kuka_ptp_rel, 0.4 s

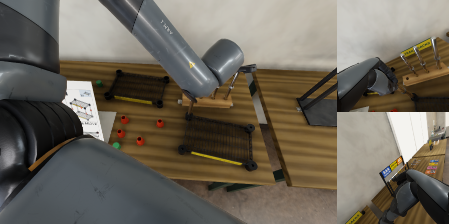R joints -9 41 47 131 -115 76 -114, 467 -347 410, 59 61 -53, 72 -70 0, 96, tips 17 -13 122, 29 106 123, 6 107 125, -18 107 121. L joints 118 57 -119 137 69 -79 145, 483 109 240, 3 -1 -100, -76 -65 -2, 3, tips 17 -39 124, 24 -52 124, 6 -65 125, -13 -40 66. Torso joints 754. Base. Camera 112 30 644, 46 25 -85, 47 -88 0

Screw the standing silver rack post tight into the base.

R: PTP_REL {A1 -0.08, A2 -0.15, A3 0.08, A4 -0.62, A5 0.26, A6 -0.22, A7 -0.62}
L: PTP_REL {A1 8.32, A2 6.42, A3 -15.46, A4 4.26, A5 -19.23, A6 20.28, A7 -17.89}
L: GRIP(0.0)
L: SET_thumb({thumb_x 2.5, thumb_y -13.2, thumb_z -7.1})
L: SET_index({index_x -0.8, index_y 5.9, index_z -3.1})
L: SET_middle({middle_x 0.0, middle_y 6.7, middle_z -3.2})
L: SET_ring({ring_x 0.0, ring_y 0.0, ring_z -4.1})
